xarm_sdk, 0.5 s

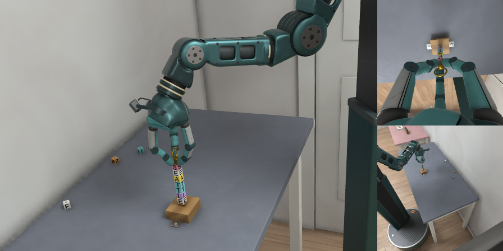R -16 502 155, 0 0 -100, 34 -94 0, 9, tips 0 -12 151, 11 7 152, -12 7 152. Camera -872 530 644, 90 -7 -43, -14 -98 -12
arm.set_servo_cartesian([-15.7, 501.5, 155.4, -179.8, -0.2, 20.1])
arm.set_gripper_position(52)
arm.move_thumb(0.0, -11.6, 151.2)
arm.move_index(11.3, 6.5, 151.7)
arm.move_middle(-12.1, 7.0, 151.9)

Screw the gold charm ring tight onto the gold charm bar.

arm.set_servo_cartesian([-15.6, 500.2, 155.2, -180.1, 0.1, 21.8])
arm.set_gripper_position(49)
arm.move_thumb(0.0, -12.8, 151.3)
arm.move_index(12.3, 6.5, 151.7)
arm.move_middle(-13.1, 7.0, 151.9)
